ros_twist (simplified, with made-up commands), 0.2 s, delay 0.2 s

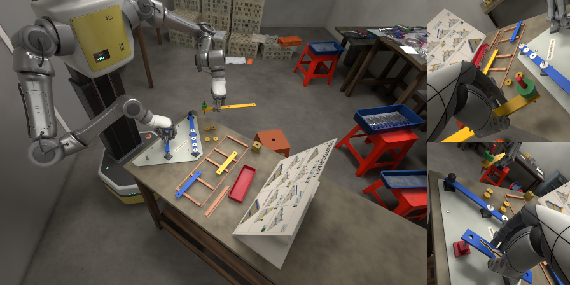R 463 -50 70, 0 1 -100, 70 72 1, 16, tips 16 33 134, 26 65 136, 7 66 136, -11 46 60. L 549 224 108, 0 0 -100, -70 71 0, 16, tips 16 -32 134, 26 -64 135, 7 -65 135, -11 -47 61. Base. Camera 1032 -496 822, -37 55 -75, 81 58 3

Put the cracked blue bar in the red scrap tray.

right_twist: {linear: {x: 0.198, y: 0.022, z: 0.029}, angular: {x: 0.24, y: -0.13, z: -0.43}}
right_gripper: {position: 0.002}
right_thumb: {thumb_x: 0.000, thumb_y: 0.000, thumb_z: 0.000}
right_index: {index_x: 0.000, index_y: 0.000, index_z: 0.000}
right_middle: {middle_x: 0.000, middle_y: 0.000, middle_z: 0.000}
right_ring: {ring_x: 0.000, ring_y: 0.000, ring_z: 0.000}
left_twist: {linear: {x: 0.000, y: 0.000, z: 0.000}, angular: {x: 0.00, y: 0.00, z: 0.00}}
left_gripper: {position: 0.002}
left_thumb: {thumb_x: 0.000, thumb_y: 0.000, thumb_z: 0.000}
left_index: {index_x: 0.000, index_y: 0.000, index_z: 0.000}
left_middle: {middle_x: 0.000, middle_y: 0.000, middle_z: 0.000}
left_ring: {ring_x: 0.000, ring_y: 0.000, ring_z: 0.000}
cmd_vel: {linear: {x: 0.000, y: 0.000}, angular: {z: 0.00}}
